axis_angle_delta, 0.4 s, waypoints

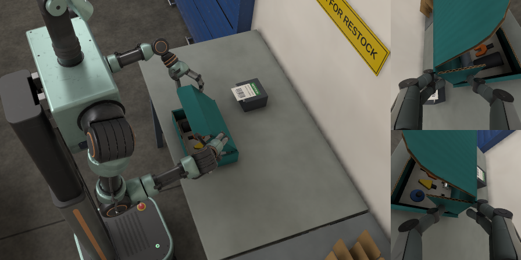R 459 -95 177, 51 56 -66, 76 7 65, 39, tips 0 -29 146, 12 28 146, -12 27 147. L 490 174 176, 36 -65 -66, -73 24 -64, 40, tips 0 29 146, 12 -28 147, -12 -27 147. Base. Camera 30 -831 1475, 24 52 -82, 91 -42 0

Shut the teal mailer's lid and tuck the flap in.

right position: -2.3 0.3 -4.2; rotation: -0.09 -0.99 -0.06 5.6; gripper: 3.9; thumb: 0.0 -0.1 0.0; index: 0.0 -0.1 0.0; middle: 0.0 0.0 0.0
left position: -2.3 0.3 -4.2; rotation: -0.19 -0.98 0.06 5.9; gripper: 3.8; thumb: 0.0 0.0 -0.1; index: 0.0 0.3 0.0; middle: 0.0 0.0 0.0
base: 0.0 0.0 0.0
